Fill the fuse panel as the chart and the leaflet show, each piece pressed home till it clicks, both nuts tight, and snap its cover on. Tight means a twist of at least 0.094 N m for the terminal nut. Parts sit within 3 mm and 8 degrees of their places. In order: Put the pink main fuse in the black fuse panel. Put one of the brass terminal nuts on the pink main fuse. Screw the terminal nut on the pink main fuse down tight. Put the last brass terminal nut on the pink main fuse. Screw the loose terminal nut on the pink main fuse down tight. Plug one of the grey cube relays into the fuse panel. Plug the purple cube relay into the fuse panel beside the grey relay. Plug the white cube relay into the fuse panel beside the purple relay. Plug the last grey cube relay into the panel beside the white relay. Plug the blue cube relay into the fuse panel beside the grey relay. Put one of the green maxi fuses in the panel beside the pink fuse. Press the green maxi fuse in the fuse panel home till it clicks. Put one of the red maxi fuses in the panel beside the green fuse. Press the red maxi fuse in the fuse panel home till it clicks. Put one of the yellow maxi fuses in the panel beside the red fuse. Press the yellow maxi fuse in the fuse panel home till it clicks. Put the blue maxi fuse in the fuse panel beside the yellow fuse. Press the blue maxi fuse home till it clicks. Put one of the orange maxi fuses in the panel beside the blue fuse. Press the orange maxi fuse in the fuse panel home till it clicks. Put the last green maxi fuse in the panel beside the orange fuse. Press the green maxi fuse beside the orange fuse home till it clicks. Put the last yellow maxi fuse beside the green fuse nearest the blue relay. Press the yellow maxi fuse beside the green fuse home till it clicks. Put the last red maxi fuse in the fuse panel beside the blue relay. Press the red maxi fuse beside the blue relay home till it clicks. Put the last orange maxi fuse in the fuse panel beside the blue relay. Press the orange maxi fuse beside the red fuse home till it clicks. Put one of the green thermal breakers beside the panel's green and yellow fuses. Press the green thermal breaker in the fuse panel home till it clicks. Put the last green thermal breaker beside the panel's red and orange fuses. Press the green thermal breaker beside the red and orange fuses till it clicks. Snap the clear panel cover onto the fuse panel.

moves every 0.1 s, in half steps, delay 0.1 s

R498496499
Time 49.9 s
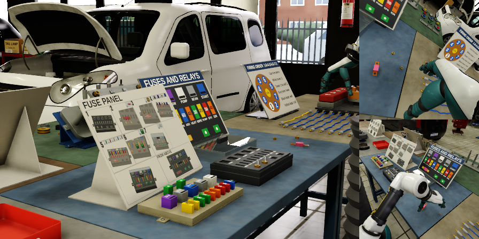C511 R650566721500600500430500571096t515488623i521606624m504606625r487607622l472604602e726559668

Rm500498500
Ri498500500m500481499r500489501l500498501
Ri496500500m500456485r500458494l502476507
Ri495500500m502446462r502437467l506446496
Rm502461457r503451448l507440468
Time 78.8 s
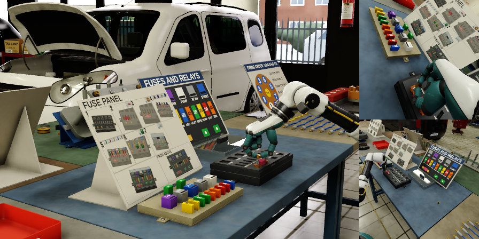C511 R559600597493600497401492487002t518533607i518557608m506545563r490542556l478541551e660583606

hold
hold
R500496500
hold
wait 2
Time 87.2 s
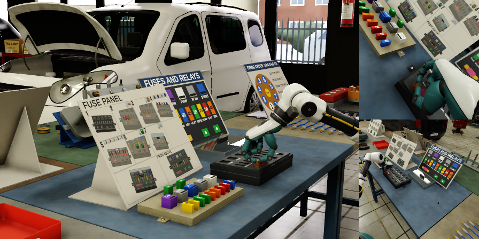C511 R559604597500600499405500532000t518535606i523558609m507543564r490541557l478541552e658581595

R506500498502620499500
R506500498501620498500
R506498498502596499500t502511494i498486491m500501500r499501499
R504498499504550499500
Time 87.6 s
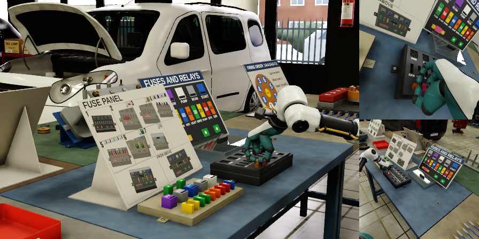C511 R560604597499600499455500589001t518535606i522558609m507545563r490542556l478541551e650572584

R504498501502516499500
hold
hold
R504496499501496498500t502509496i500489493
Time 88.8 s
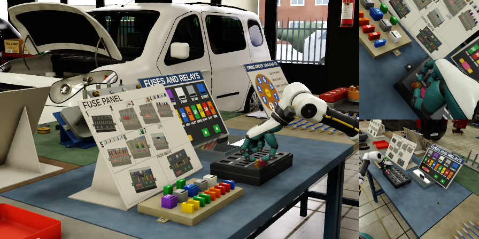C511 R560603597501600501400501502007t518531606i521563609m507545563r490543556l478541551e658581601

R499494496499378502500m500500506r500499503l500499503
R501492496498378501500t499500500i498500500m500500506r500498506l501498505
R501492496498378501500m500500505r500499504l500500503
R499492498496380501500i498499500m500499505r500500504l500501503
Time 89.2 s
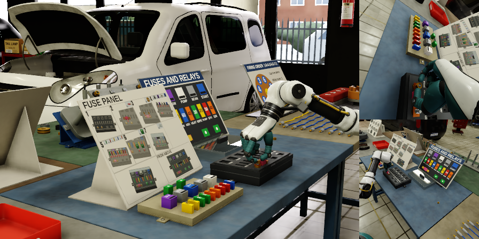C511 R559603597501600502433502426007t518531606i519563608m507545571r490541562l478540557e649575616

R501494496496386501500r500500502l500500502
R501494496496404501500r500500502
R503496495498422501500r500500502
R503500497500434500500l501500501
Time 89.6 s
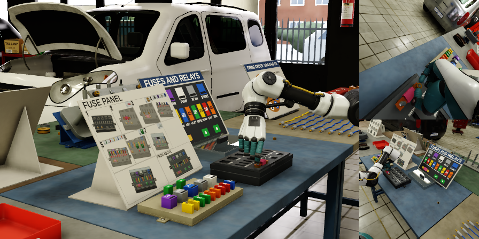C511 R559604597500600500495500400006t518531606i518563608m507544574r490541565l478540559e635561615

R503500497500442500500r500499501
R503498497500464500500l501499501
hold
hold
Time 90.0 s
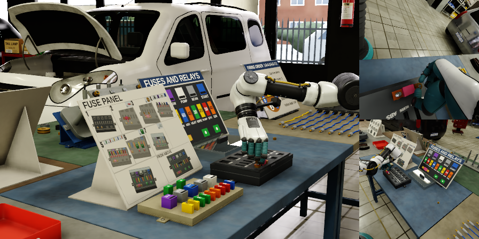C511 R559604596500600500522500403006t517532606i518563608m507544574r490540566l479539560e628551611

Rt500501501i500498500
R504496499500502500500t500504501i501495500
R502496499500504500500i501495500
Rt500504500i501494500
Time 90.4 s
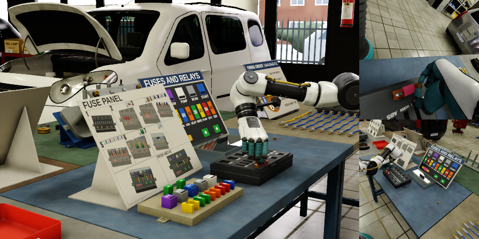C511 R559604596500600500521500402003t517534607i518560609m507544574r490540566l479539560e628551611

R504498499501508502500t500501499i500497498
R502498499501530502500t501505496i501493495m500500498r500501498l500501498
R502498501500554500500t501510493i502489492m500500497r500500497l501500497
R502496501500568500500t501511494i502488493m500500497r500500497l501500497
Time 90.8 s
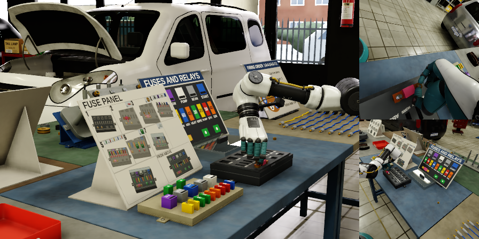C511 R559604596500600500502500400002t518534606i518559608m507544572r490540564l479539558e633559614

R504496501500582500500t501511495i503487493m500500497r500500497l501500497
R504496501500598500500m500500497r500500497
R506498500500610500500i502487492m500500497r500500497l500500498
R506498500498616501500t501511494i498487492m500500497r500501497l500500498
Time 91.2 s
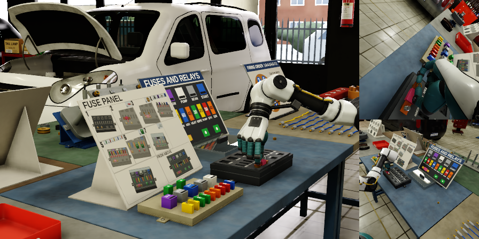C511 R559604597500600500449501414001t517535606i524558608m507544569r490540561l479539555e644570618

R506498500501620502500
R504498501501622502500m500500497r500501497l500501498
R505498503500620500500
R505498503500620500500
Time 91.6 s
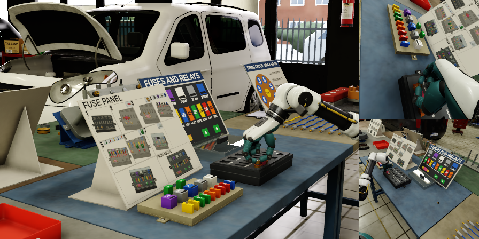C511 R559604597500600499400500490001t518535606i518559609m507544565r490541557l479540552e658582604

R505498503502620499500m500501498r500501499l500501499
R506498500504620499500
R506498500502620499500
R506498498502620499500t500511494r500501499l500501499
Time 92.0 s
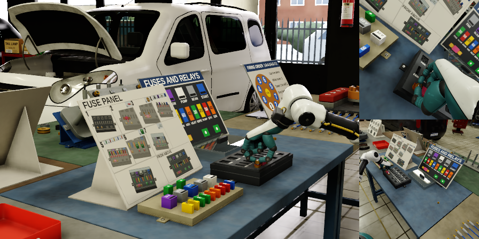C511 R559604597500600499426500568002t519535606i518558609m507545563r490542557l478541551e655577588

R506498500502594499500
R506498500502550499500
hold
hold
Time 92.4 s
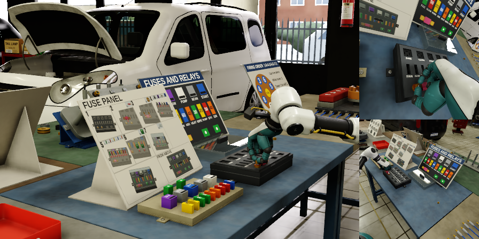C511 R559604597499600500462500592002t519534606i518558609m507545563r490543556l478542551e648571584

hold
R506496498500496500500t500506497i501493496
R506494498500486500500t499500500i500499500
R504492499500448500500t500498500i500502500
R502490499500408500500t500495501i500504500
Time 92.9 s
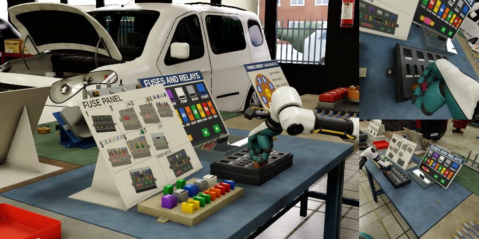C511 R560604597500600500456500590002t519534606i518558609m507545563r490543556l478542551e651573585

R502492499500384500500
R500492500501378502500t500499500
R498494499501378502500t499501499i499502499m500499505r500498503l500499501
R498494499501380502500m500499507r500498506l501498505
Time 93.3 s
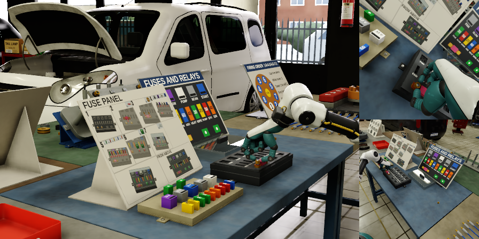C511 R560603597501600500405501532008t519530607i518562609m507545563r490543556l478542551e658581596

R499494496499380502500t499501500m500499507r500500505l500499504
R499494496498378501500m500500506r500500503l501499505
R501492496498376501500i500499500r500500502l501499504
R501492496498378501500l501499504
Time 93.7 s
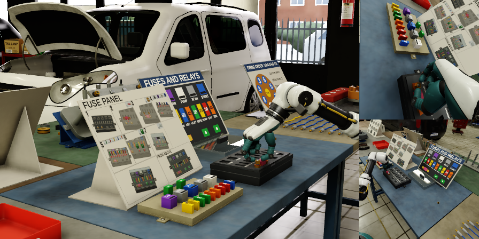C511 R559603597501600501413501451007t518531606i518563608m507543572r490541562l479540556e652578614

R501494496496382501500m499500501r500500502l500500502
R501494496496386501500r500500502l500500501
R501494496496404501500m500500501
R501496496498422501500r500500502
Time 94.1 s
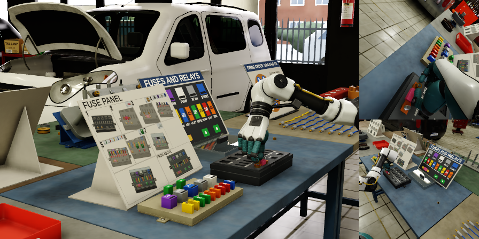C511 R559603597500600501476501403006t518532606i518563608m506543574r490541564l479539559e638564616

R503500495500434500500
R503500497500442500500r500499501
R503498497500464500500
R504496499
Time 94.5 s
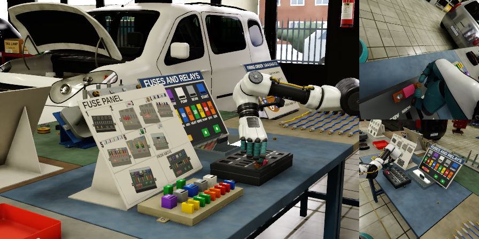C511 R559604596500600500520500402006t518532606i518563608m507543574r490540566l479539559e628551611

hold
hold
Rt500501500i500499500
Rt500505500i501495500
